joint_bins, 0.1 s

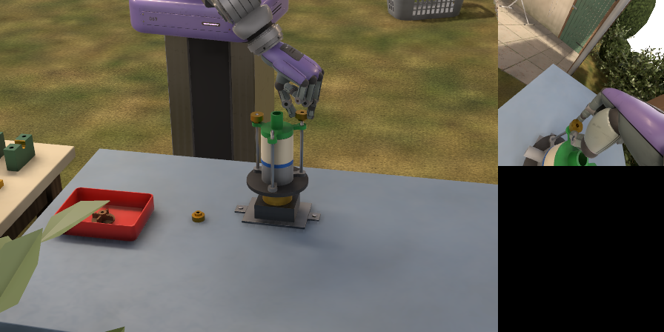R joints -33 91 120 33 -71 -61, 537 444 1010, -1 1 -100, 2 100 1, 2, tips 16 30 122, 16 62 122, 7 32 70, -8 29 64, -17 31 57. Torso joints 702. Base. Camera 1735 777 1561, -83 -30 -47, -33 94 -2

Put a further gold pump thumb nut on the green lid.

128 128 128 128 128 128 0 128 128 128 128 128 128 128 128 128 128 128 128 128 128 128 128 128 128 128
